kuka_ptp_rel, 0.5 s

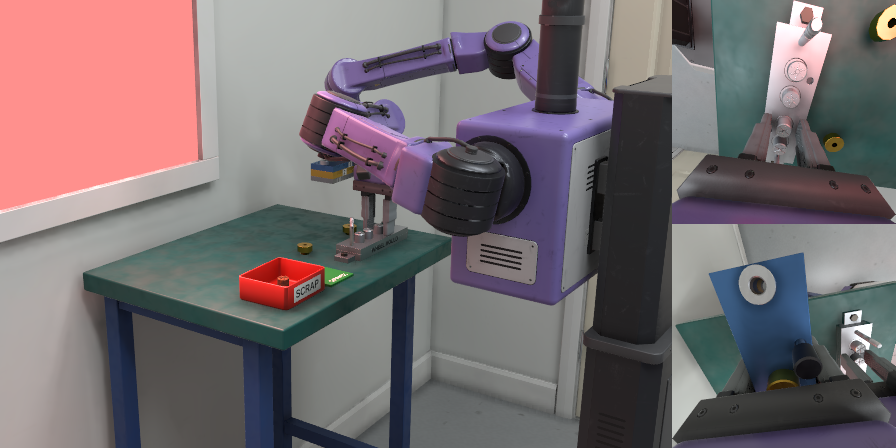R joints 123 28 45 74 -27 -89 -37, 604 -226 100, 0 0 -100, -100 -5 0, 61. L joints 102 -11 75 66 -44 -95 15, 466 -150 37, 0 0 -100, 100 5 0, 36. Torso joints 637. Base. Camera -454 1236 538, 57 -77 -29, -80 -60 1

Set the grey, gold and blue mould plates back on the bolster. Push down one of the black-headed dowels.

R: PTP_REL {A1 0.02, A2 0.03, A3 -0.01, A4 0.08, A5 -0.04, A6 0.06, A7 0.02}
R: GRIP(50.4)
L: PTP_REL {A1 4.46, A2 0.32, A3 2.34, A4 -0.46, A5 5.32, A6 -4.58, A7 1.25}
